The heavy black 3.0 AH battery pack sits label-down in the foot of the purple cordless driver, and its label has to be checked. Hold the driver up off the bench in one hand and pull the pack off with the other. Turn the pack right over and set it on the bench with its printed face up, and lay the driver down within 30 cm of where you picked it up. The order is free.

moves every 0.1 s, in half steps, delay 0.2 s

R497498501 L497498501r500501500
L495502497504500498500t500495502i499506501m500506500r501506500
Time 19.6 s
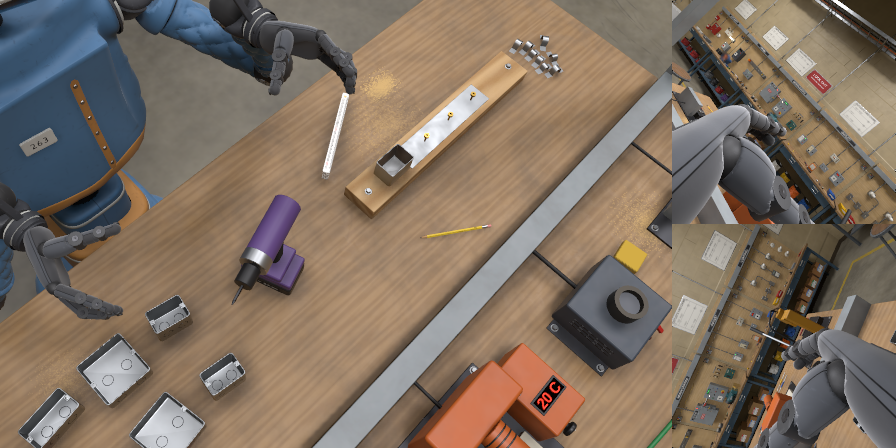C564 R441727332600491502504525403096t517487622i529606624m506607625r482607621e364796342 L513700402520498402403511480096t517513622i529394624m506393625r482393621e494775472

L492508487508500491500t500489502i499511501m500512500r501512500
L487514480514500485500i499512501m500512500r501512500
L486518474518502480500t500489500i499510500m500511500r501511500
L483522472520502477500t500497500i500505500m500505500r500505500
L480526472524502475500t500497500i500503500m500504500r500503500
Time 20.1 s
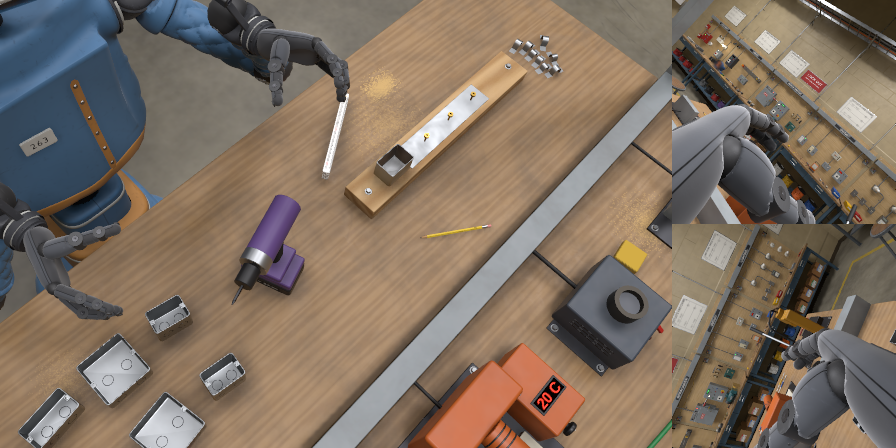C564 R441727331600491502504525403096t517487622i529606624m506607625r482607621e364796342 L511703399520504402404520481080t517502624i528406625m506405625r483406621e494776472

L477528473525504473500t500498500m500501500
L479528474523504472500t500488500i500506500m500503500r500501500e502498525
L478528476521504471500t500498500i500501500m500501500e502498525
L476528477523504472500t500493500i500504500m500503500e501498520
L475528479523504472500t500504500i500497500m500499500e501498517
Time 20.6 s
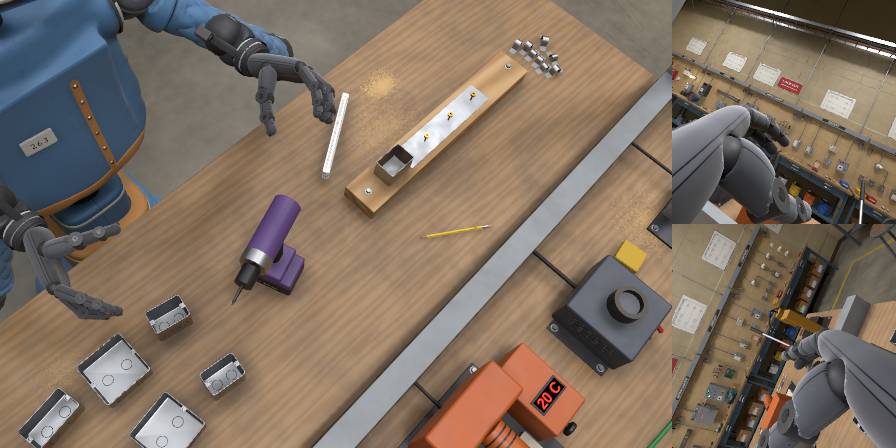C564 R441727331600491502504525403096t517487622i529606624m506607625r482607621e364796342 L506712391521520404412547491064t517493624i527413625m506411625r484410621e494776478

L474528481521504471500m500499500e501496517
L474530481521504471500e501496517
L474530481521504471500e502496516
L475528484521504471500e503496514
L477530485521504471500e501494513
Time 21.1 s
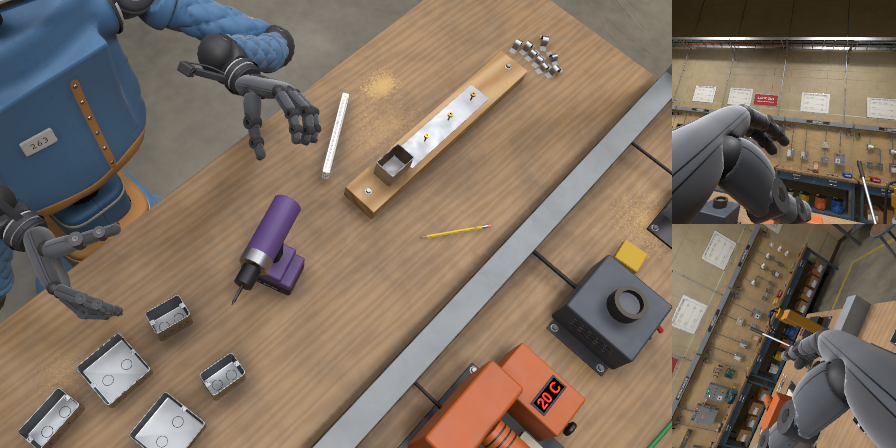C564 R441727332600491502504525403096t517487622i529606624m506607625r482607621e364796342 L500721385525534409428569506068t517495624i527411625m506411625r484410621e494775483

L474530485521504471500e502494511
L474530485521504471500e502494508
L475530486521504471500e503494507
L474530488520504470500e503494507
L474532488519502472500e502496504
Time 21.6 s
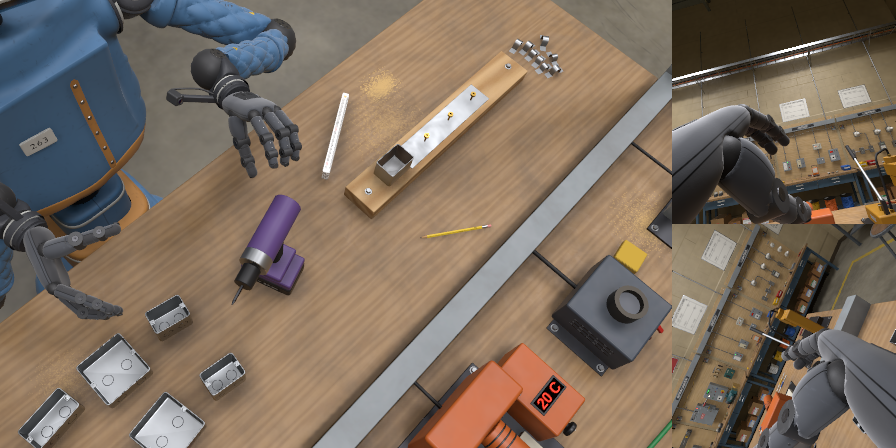C564 R441727332600491502504525403096t517487622i529606624m506607625r482607621e364796342 L495730381533544416451584524069t517496624i527411625m506410625r484410621e495774486

L476530489520502470500
L475530491521504471500
L475532491521504471500
L477534492521502471500
L477534492521502471500
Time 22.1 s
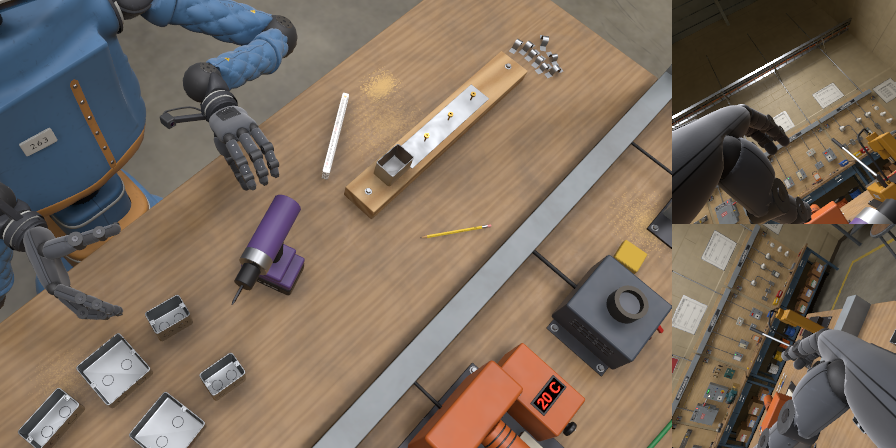C564 R441727332600491502504525403096t517487622i529606624m506607625r482607621e364796342 L489740378544548424476588541069t517496624i527411625m506410625r484410621e495772487

L477534492521502471500
L478534493520502470500
L477534495520502470500
L479534496521502471500
L481536497521502471500e504492493
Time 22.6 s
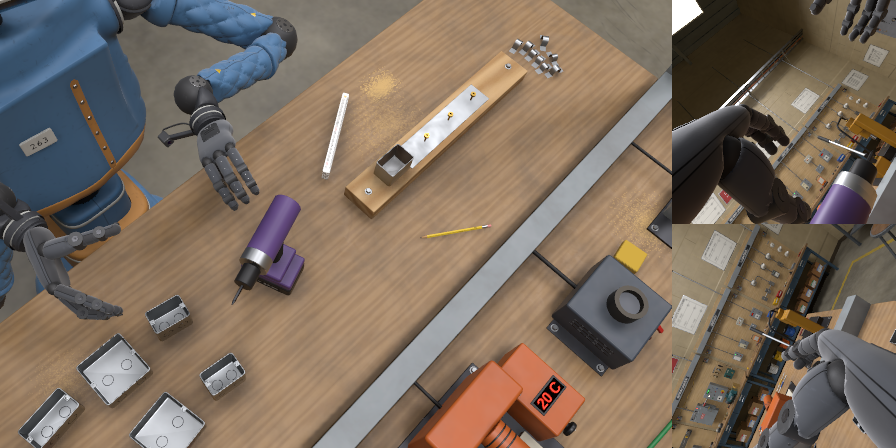C564 R441727331600491502504525403096t517487622i529606624m506607625r482607621e364796342 L484750376557547433501581559069t517496624i527411625m506410625r484410621e496772486

L481538497521502471500
L482538498521500471500
L484538499523500472500
L486540500523500472500
L487542501523500472500
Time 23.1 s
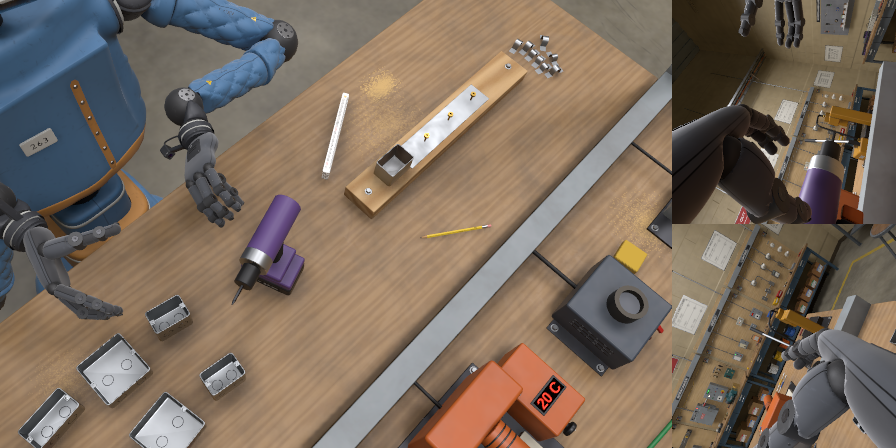C564 R441727331600491502504525403096t517487622i529606624m506607625r482607621e364796342 L479761375569542442523564573069t517496624i527411625m506410625r484410621e496772484

L486542503523500472500
L488542504523500472500e502496489
L494544506524500475500
L497546508525500476500
L500548512525500476500
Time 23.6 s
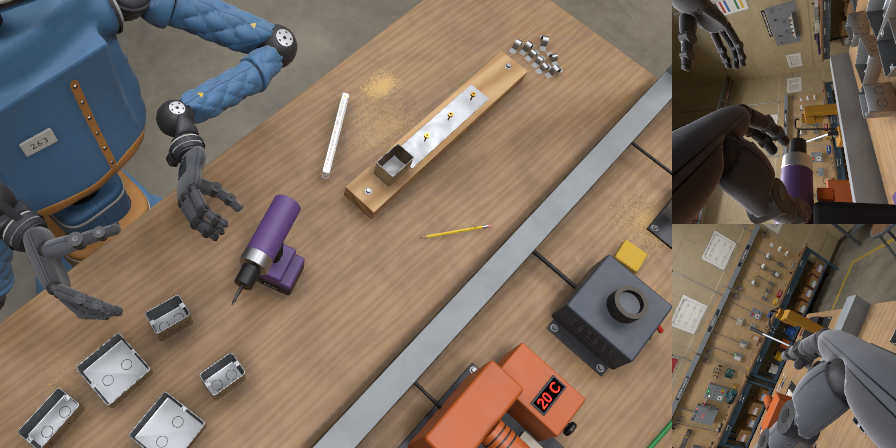C564 R441727331600491502504525403096t517487622i529606624m506607625r482607621e364796342 L477773376580534450537538585069t517496624i527411625m506410625r484410621e496773481

L504544512524500478500
L507540514523498484500
L510536514520498487500
L510530514518500490500
L510522511514500493500
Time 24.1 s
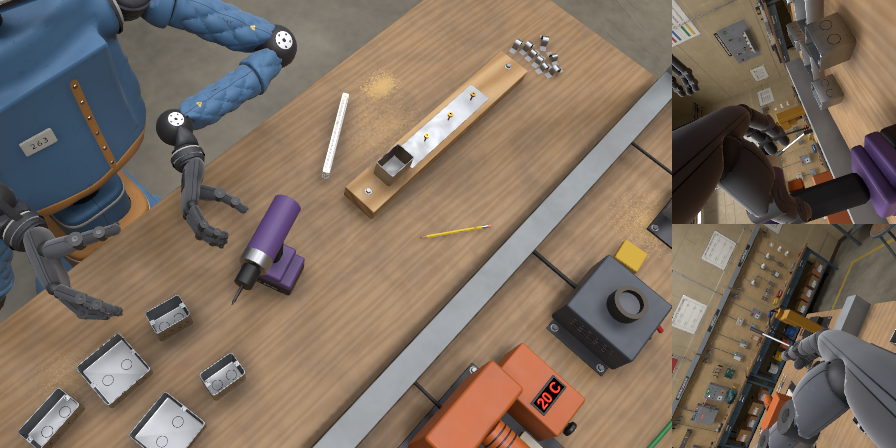C564 R441727331600491502504525403096t517487622i529606624m506607625r482607621e364796342 L479785379586528457541510590069t517496624i527411625m506410625r484410621e495773482

L506514509509500497500
hold
hold
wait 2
L497496501
L497494501
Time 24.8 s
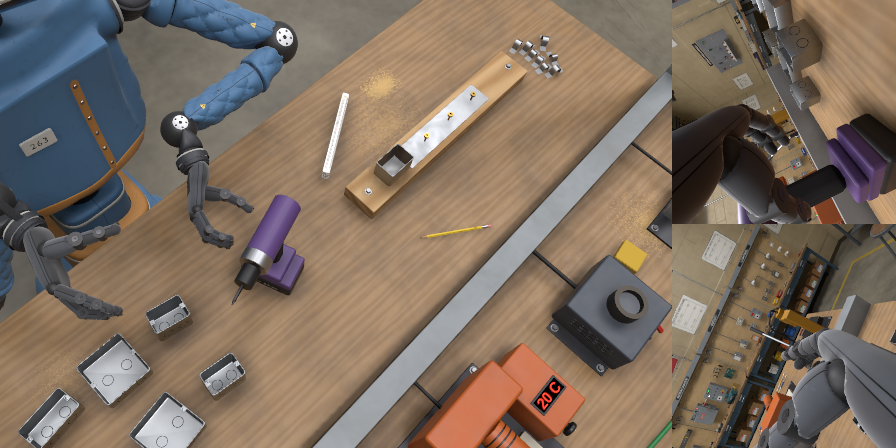C564 R441727331600491502504525403096t517487622i529606624m506607625r482607621e364796342 L481790381587528460542500591069t517496624i527411625m506410625r484410621e496772483

hold
L497496501
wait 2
L510506495
L524516485500498500500
L538522479e502494497
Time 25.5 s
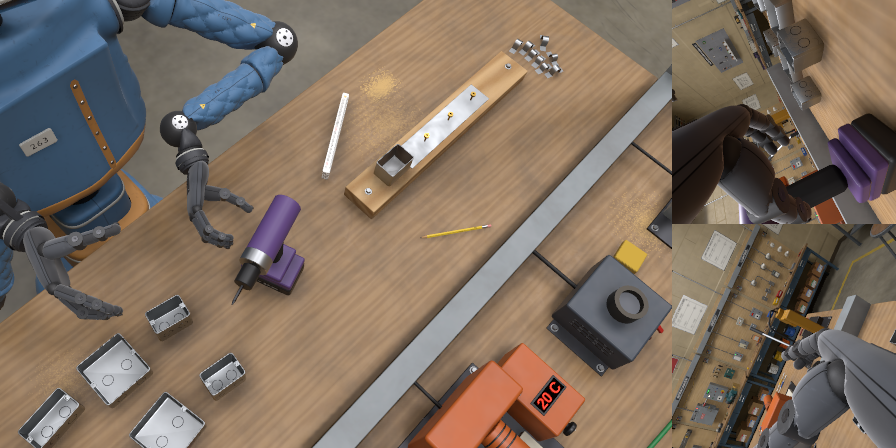C564 R441727331600491502504525403096t517487622i529606624m506607625r482607621e364796342 L481790381587528460542500591069t517496624i527411625m506410625r484410621e496772483

L544524476t500499500i500502500m500503500r500503500e504492498
L549520477t500497500i500504500m500505500r500505500e503494499
L547516478500500500500i500504500m500505500r500505500e501496498
L540510483t500497500i500504500m500505500r500505500e502494497
L530506486t500497500i500505500m500505500r500505500
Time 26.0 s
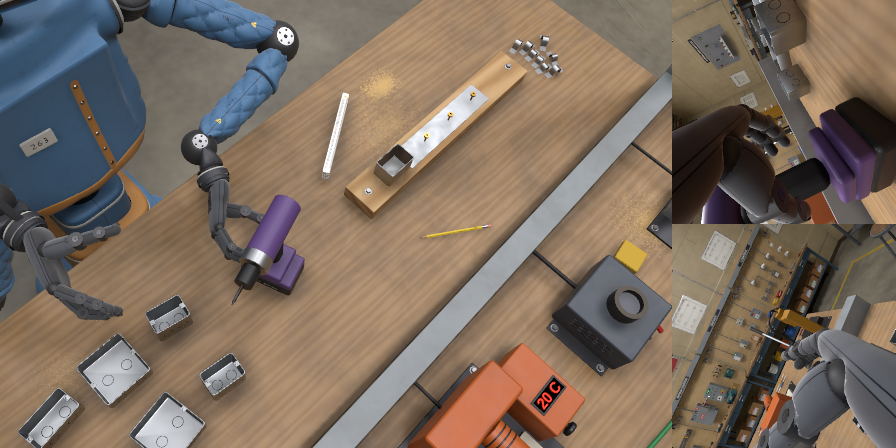C564 R441727331600491502504525403096t517487622i529606624m506607625r482607621e364796342 L493796375588528461541500591064t517494624i527413625m506414625r484414621e496771483

L523504491m500505500r500505500
L514500493t500497500i500505500m500505500r500505500
L507498497t500497500i500505500m500505500r500505500
Lt500497500i500505500m500505500r500505500
Lt500496500i500505500m500505500r500505500
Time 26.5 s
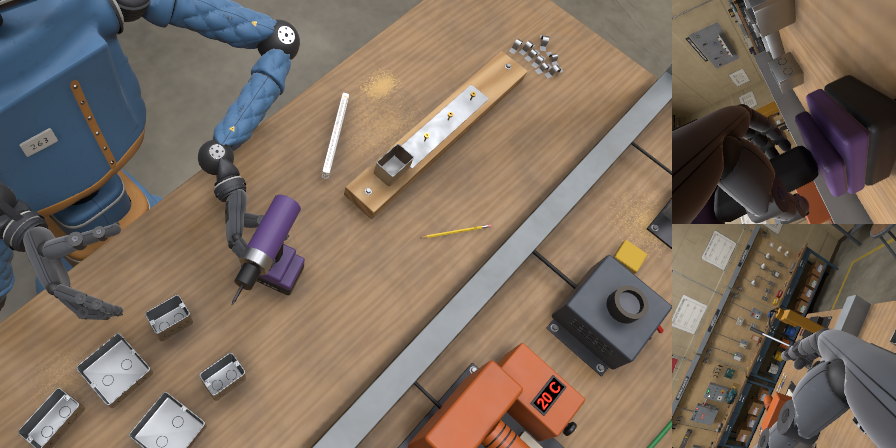C564 R441727331600491502504525403096t517487622i529606624m506607625r482607621e364796342 L500798371588528461541500591053t517490624i527420625m506422625r485421621e497770483

Lt500496500i500505500m500505500r500505500
Lt500496500i499505500m500505500r500505500
Lt500495500i499506500m500505500r500505500
Lt500495500i499506500m500502500r500505500
Lt499494500i499506500m500500499r500501500
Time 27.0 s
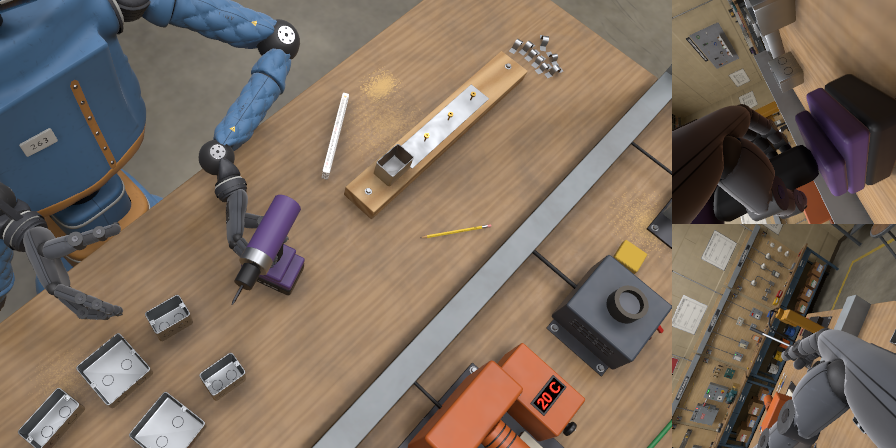C564 R441727331600491502504525403096t517487622i529606624m506607625r482607621e364796342 L500798371588528461541500591040t517485624i526428625m506429625r485429621e497770483

Lt501484497i499508498m500505498r500503499
Lt502469492i499516495m500510497r500505499
Lt504458485i498523492m500513496r501507498
hold
L496492502t505458484i498525491m500515495
L496480502
L497462501
L497440501
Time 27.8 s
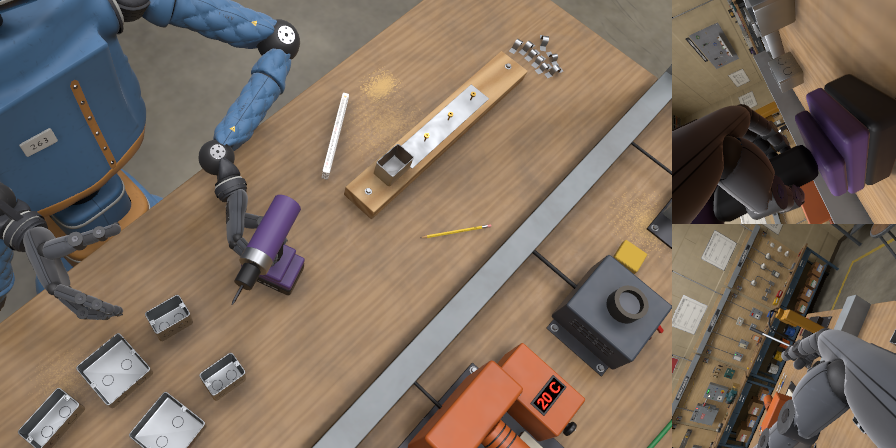C564 R441727331600491502504525403096t517487622i529606624m506607625r482607621e364796342 L500798371588528461541500591033t517481624i526431625m506430624r485430621e497770483

L498422499494498506500
L498418499492496519500
L502428501493496529500
L503444502491496535500e510464507
L505460503490496537500e506474509
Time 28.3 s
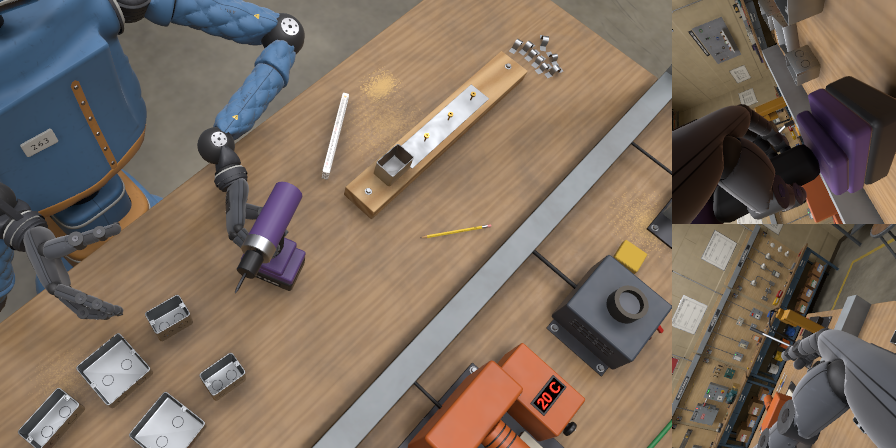C564 R441727332600491502504525403096t517487622i529606624m506607625r482607621e364796342 L500786371586534462539504592033t519481624i526431625m506431624r485432621e499764483

L504464501490494534500e505482508
L506472502491494535500e503486507
L506474502491496535500e503486509
L506478502491496535500e503488509
L505478503490494534500e502490508
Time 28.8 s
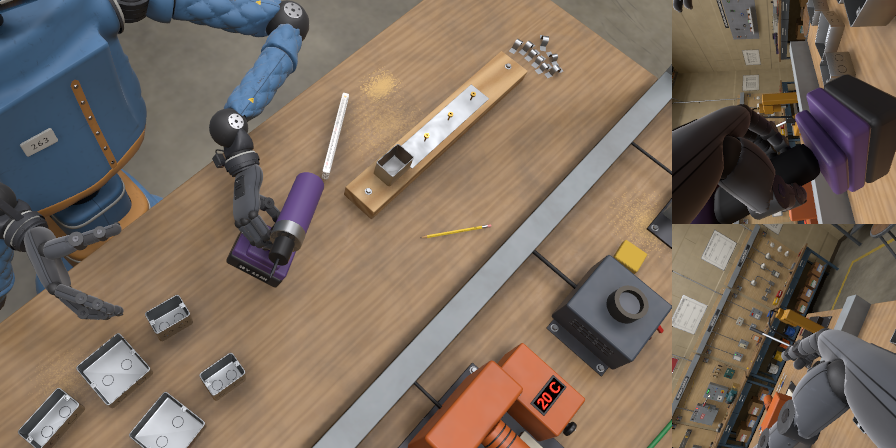C564 R441727331600491502504525403096t517487622i529606624m506607625r482607621e363796342 L502778372572558463530522593033t519481624i526431625m506431624r486432621e501758485

R498496503 L507480504490494534500e501492510
R504498505498498503500 L505482503491496535500e501494510
R510500507496494507500 L505484503491496535500e500494507
R516500508493492507500 L506484502491494535500e500494507
R523502513492490509500 L508484503491494535500e500496507
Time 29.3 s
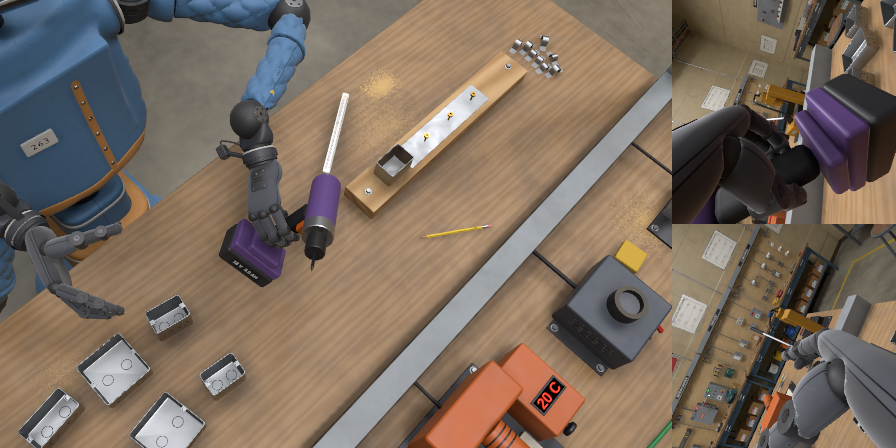C564 R442727332600492502504524403096t517487622i529606624m506607625r482607621e364796342 L504777372551577461516536592033t519482624i525432625m506432624r486432621e501756488

R529502514491486511500 L507484504490496534500e499496509
R533502515490484512500 L507486504491496532500e499498509
R535504516488486514500 L508486503491496532500e499496504
R537504517487484516500 L508486503491494535500e501496503
R537502517487484516500 L507486504491494535500t502457483i498523491m500512495r500504499e501498503
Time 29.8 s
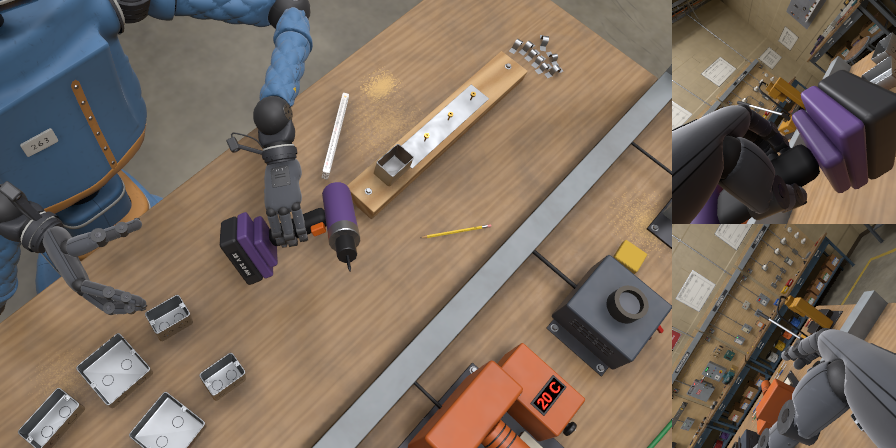C564 R450729335599502514513517402096t517487622i529606623m506607625r482607621e366792339 L507777372525587457498545589033t519482624i525432625m506432625r486433621e501755491

R537504517487484516500 L507486504491496532500e500498500
R537504517488484514500 L507488504491496532500e499498502
R537502517488484514500 L507486504493494533500
R537502517487484516500 L507488504493494533500
R538504518487484516500 L508488503491496532500
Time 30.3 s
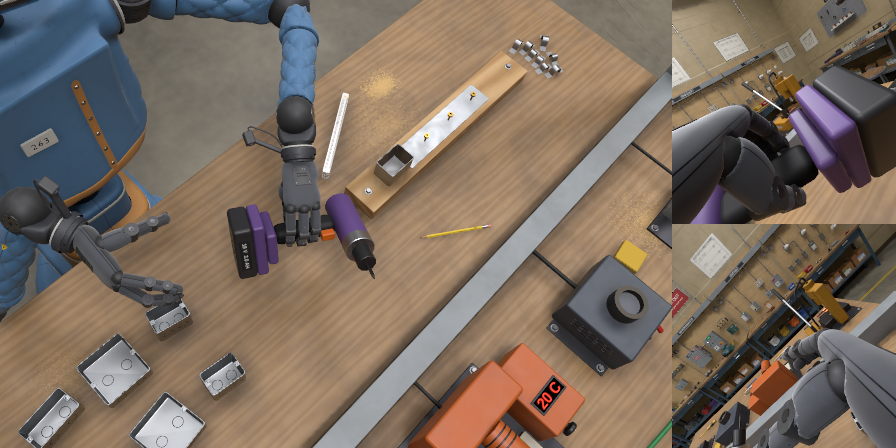C564 R462731340594519527526509404096t517487622i529606623m506607625r482607621e370786335 L509777372497587451478547585033t518482624i525432625m506432625r486433621e501755493

R540504516488484514500 L508488503491496532500
R537502517488484514500 L508488503493494533500
R537502517487486516500e522460488 L508488503493494533500
R538502518487486516500e516450479 L508488503491494532500
R538502515488484514500e516450482 L507490504491496532500
